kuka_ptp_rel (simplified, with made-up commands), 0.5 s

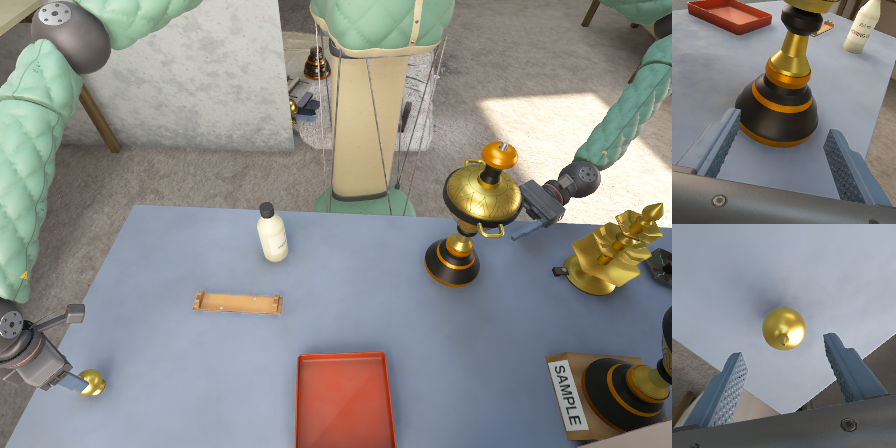R joints 76 55 -98 52 -84 70 -141, 872 -735 100, 0 0 -100, 69 72 0, 67. L joints 45 65 -83 110 -17 20 -112, 633 196 96, 29 -90 -31, -95 -31 0, 73. Torso joints 797. Base. Camera 1137 -276 792, -62 7 -78, 12 99 0

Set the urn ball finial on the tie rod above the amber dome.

R: PTP_REL {A1 -4.26, A2 -2.90, A3 0.63, A4 -4.69, A5 0.67, A6 -3.62, A7 -2.19}
L: PTP_REL {A1 -0.05, A2 0.04, A3 0.04, A4 0.06, A5 0.01, A6 -0.03, A7 -0.06}
